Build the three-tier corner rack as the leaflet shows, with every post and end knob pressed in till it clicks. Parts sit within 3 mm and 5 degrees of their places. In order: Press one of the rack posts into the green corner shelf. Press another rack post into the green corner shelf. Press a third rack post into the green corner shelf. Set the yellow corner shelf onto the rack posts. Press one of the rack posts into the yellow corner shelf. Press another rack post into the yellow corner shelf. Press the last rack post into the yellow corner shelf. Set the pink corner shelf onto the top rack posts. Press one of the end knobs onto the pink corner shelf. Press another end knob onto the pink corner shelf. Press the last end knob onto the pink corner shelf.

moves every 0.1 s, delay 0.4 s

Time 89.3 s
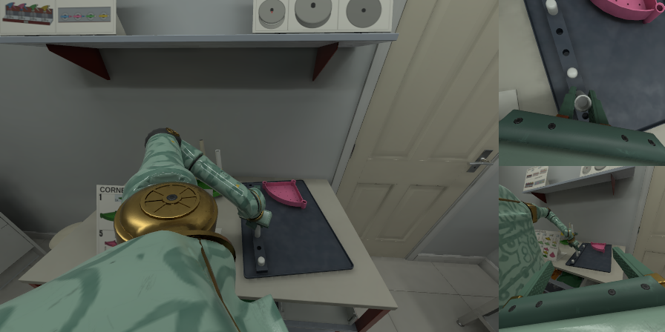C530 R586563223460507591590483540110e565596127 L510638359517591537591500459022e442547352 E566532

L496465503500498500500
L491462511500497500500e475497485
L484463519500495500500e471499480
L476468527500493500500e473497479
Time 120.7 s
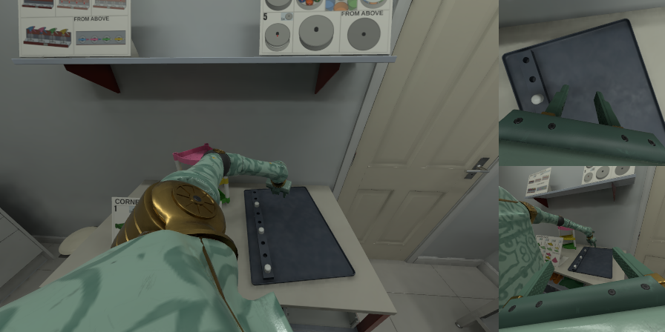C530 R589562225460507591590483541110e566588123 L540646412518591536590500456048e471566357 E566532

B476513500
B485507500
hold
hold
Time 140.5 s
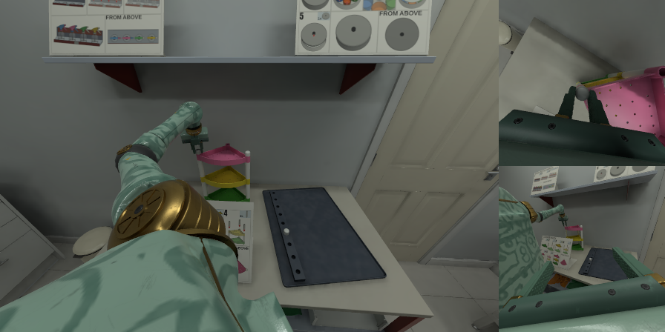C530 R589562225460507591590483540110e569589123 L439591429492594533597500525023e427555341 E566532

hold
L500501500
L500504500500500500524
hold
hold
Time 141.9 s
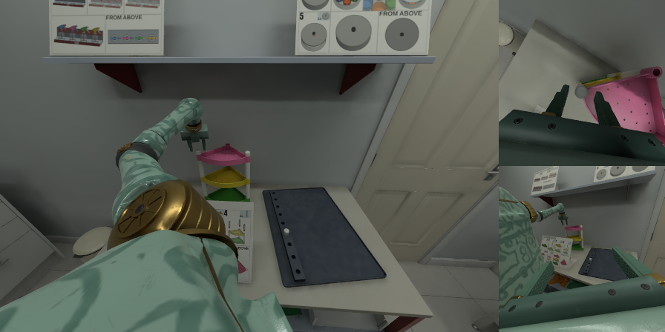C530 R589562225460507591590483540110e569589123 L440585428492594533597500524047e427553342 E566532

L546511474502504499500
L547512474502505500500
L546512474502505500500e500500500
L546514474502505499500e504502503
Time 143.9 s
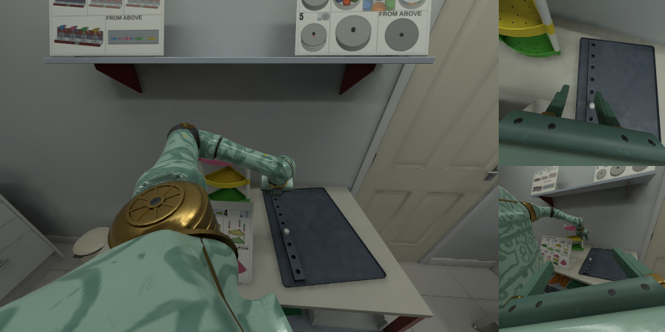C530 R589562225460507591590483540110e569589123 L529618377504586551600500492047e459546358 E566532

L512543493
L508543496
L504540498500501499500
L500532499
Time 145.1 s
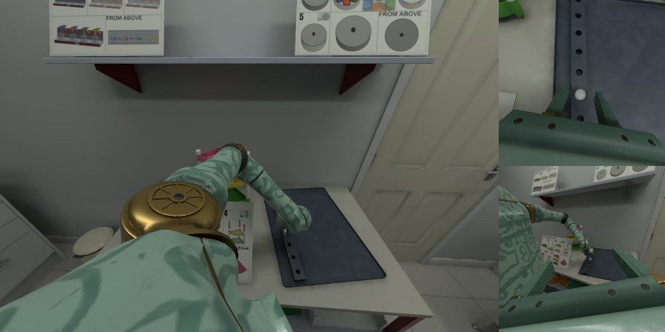C530 R589562225460507591590483540110e569589123 L543655370507585552599500487047e487561357 E566532

L499500500
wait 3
L500504500
L500510500
L501517499
L501520499
L500518499
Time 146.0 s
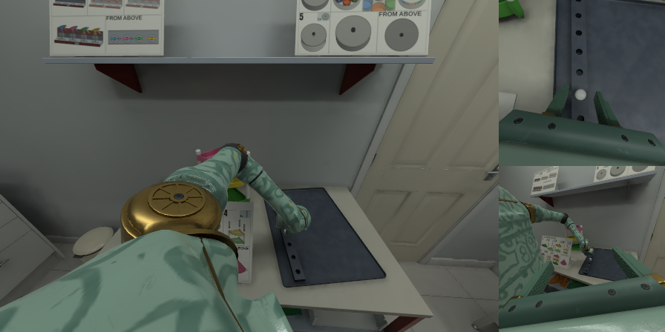C530 R589562225460507591590483540110e569589123 L543655370507585552599500487047e486561357 E566532

L500513499
L500506500
hold
hold
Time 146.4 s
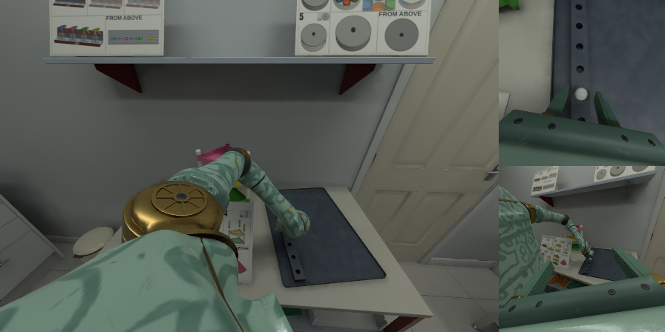C530 R589562225460507591590483540110e569589123 L543662370507585552599500488047e489565356 E566532

L500500500500501500460
L500500500500500500460
L499500500500500500460
L499499500500500500477
L499498500
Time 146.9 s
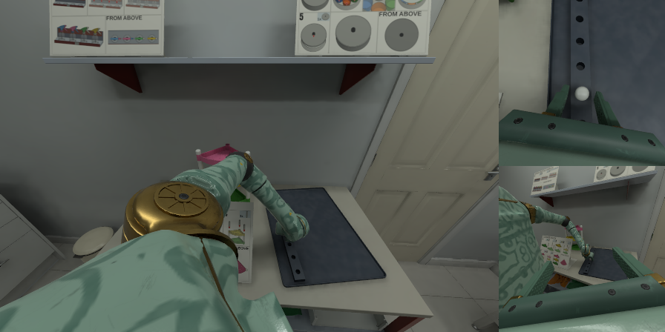C530 R589562225460507591590483540110e569589123 L543666370507585552599500487047e491567355 E566532

L500491499
L500482500
L499471507
L498463515500499500500e483477508
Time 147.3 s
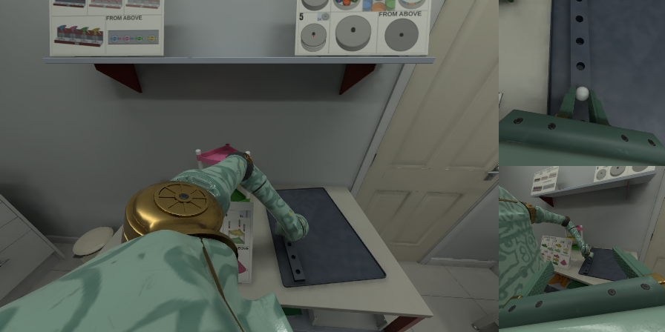C530 R589562225460507591590483540110e569589123 L543666370507585552599500487023e490567355 E566532

L496460526
L495462535500498501500
L494462540
L494461541500498500500
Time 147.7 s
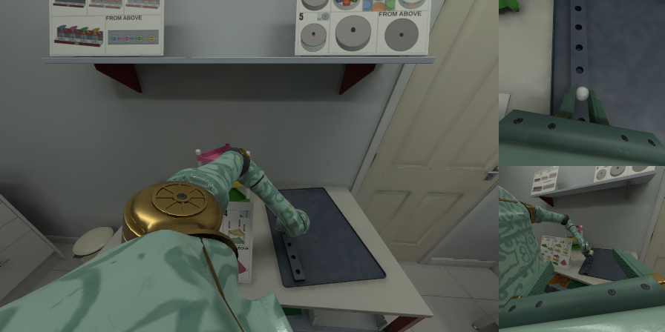C530 R589562225460507591590483540110e569589123 L543656372507585552599500487023e485560358 E566532

L494461540501498500500
L494461540501498500500
L494462540
L493462540500498500500
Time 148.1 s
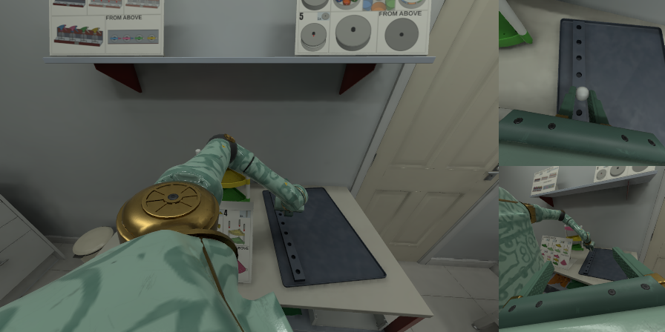C530 R589562225460507591590483540110e569589123 L541641384506585552599500488023e477554359 E566532

L491461540
L488463539500498500500
L484464538
L481464538501498501500
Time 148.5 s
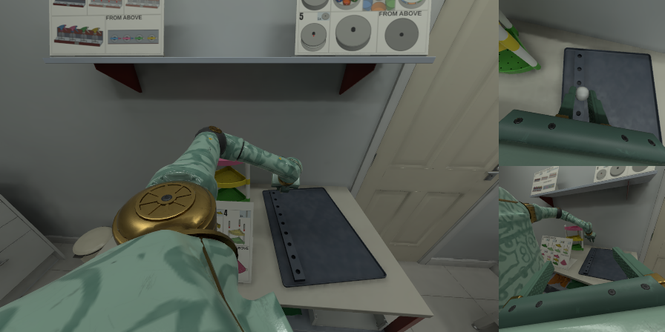C530 R589562225460507591590483540110e569589123 L539625402505585553600500490023e470549360 E566532

L476465537501498501500e495491500
L472468536500498500500
L467471533500498500500
L462474531501497500500
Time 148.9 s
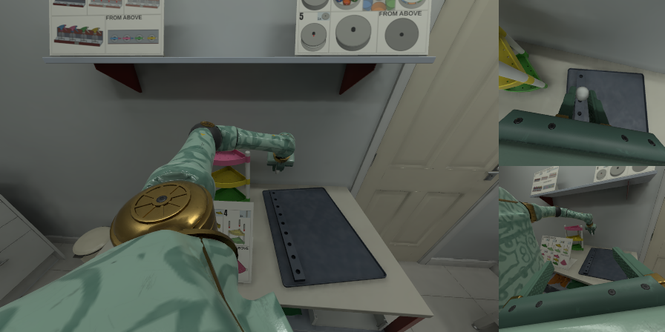C530 R589562225460507591590483540110e569589123 L534609419504585552600499493023e467546359 E566532

L457477528501497500500
L454481524
L451485520500498501500
L449488518
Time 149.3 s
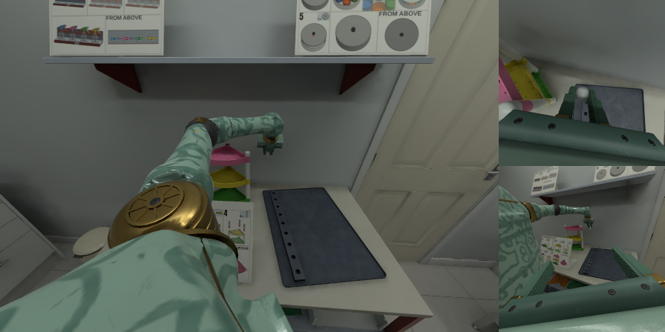C530 R589562225460507591590483540110e569589123 L522595435503585552600500495023e465543359 E566532

L448489517500498500500
L447489517500497500500
L450490516
L455491514501498501500
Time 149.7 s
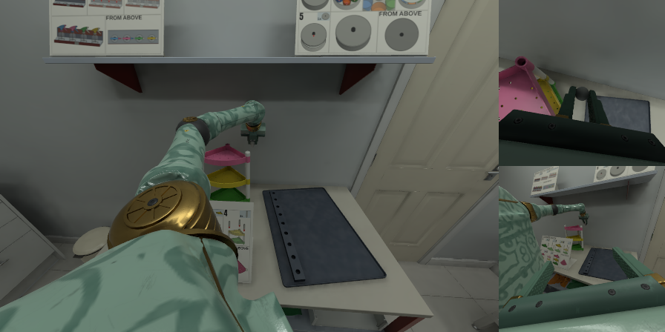C530 R589562225460507591590483540110e569589123 L503586446501585552600500498023e459542358 E566532

L469498510
L483506506
L494506503
hold
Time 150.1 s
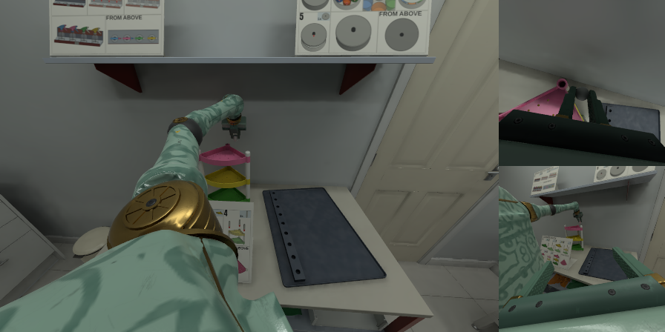C530 R589562225460507591590483540110e569589123 L478581454500585552600500501023e455542357 E566532

hold
hold
hold
L500506500
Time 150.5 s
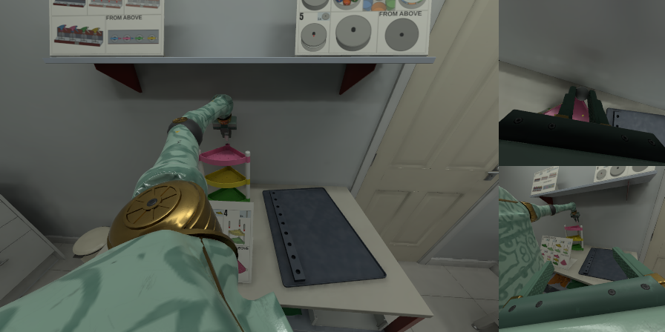C530 R589562225460507591590483540110e569589123 L472583457499585553600500502023e455542357 E566532

L500513500
L500515499
L500513499
L500511499
L500509500
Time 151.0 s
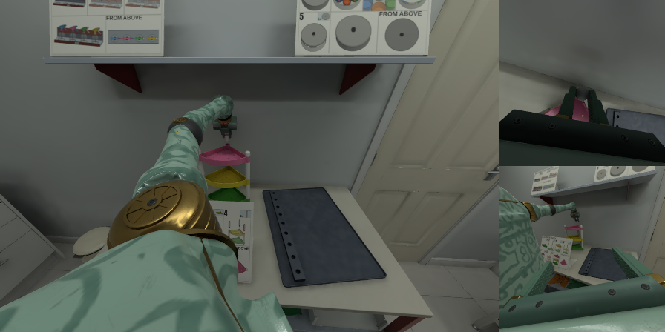C530 R589562225460507591590483540110e569589123 L472584457499585553600500502023e455543357 E566532

L500508500
L500507500
L500505499
hold
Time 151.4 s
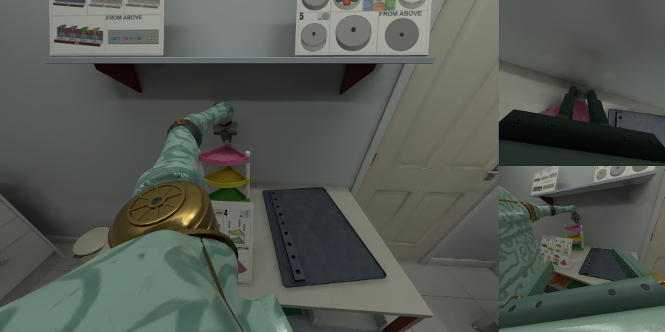C530 R589562225460507591590483540110e569589123 L472591456499585553600500502023e455544357 E566532

L500502501
L500498501
L500496500
L500495500
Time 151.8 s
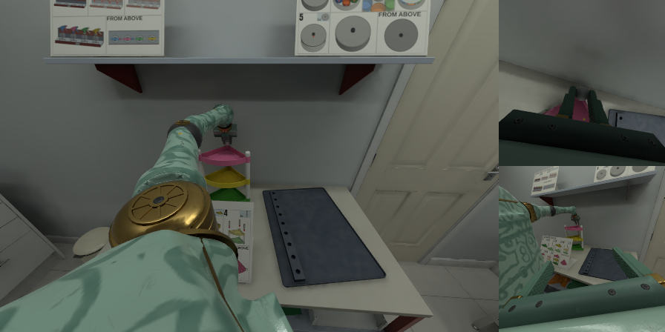C530 R589562225460507591590483540110e569589123 L472592457499584554600499502023e454544357 E566532

L500495499
L500497499
hold
hold
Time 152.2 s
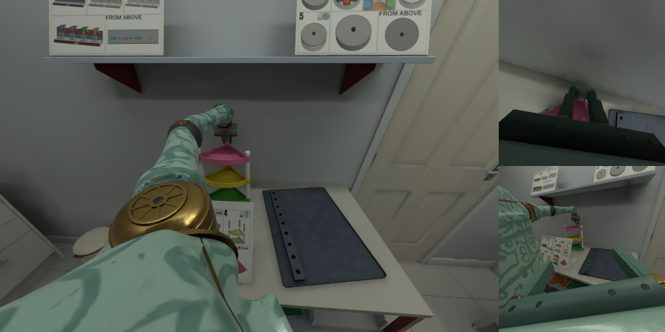C530 R589562225460507591590483540110e569589123 L472591456499585553600500502023e455544357 E566532

L500502499
L500503499500500500525
L499502500
hold
L500500499
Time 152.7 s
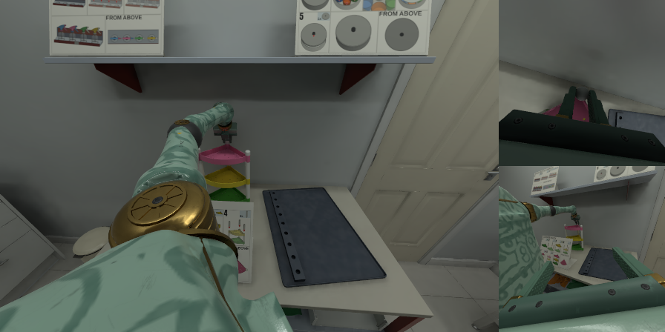C530 R589562225460507591590483540110e569589123 L472591456499585553600500502023e455544357 E566532

L501499499
L500492500
L501483499
L510476491499502500500
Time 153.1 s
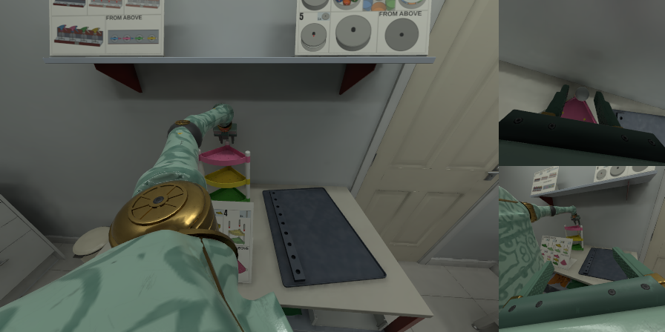C530 R589562225460507591590483540110e569589123 L472592457499585553600500502048e455544357 E566532

L521474482498504500500
L531481473498507500500
L539491467498509500500
L543496463497509501500
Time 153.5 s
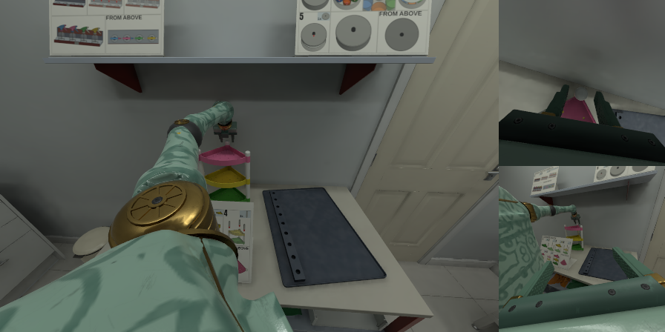C530 R589562225460507591590483540110e569589123 L472588456499585553600500502048e455543357 E566532

L544497463496509501540
L545497462496509500540
L544497462496509500540
L544496461496510500522
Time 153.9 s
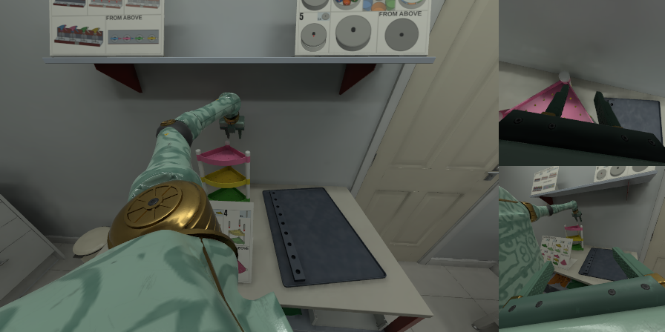C530 R589562225460507591590483540110e569589123 L487580444504586551600501491048e447543354 E566532

L544497462497510500500
L544497462497510500500
L544496462496509500500
L542497464496509501500
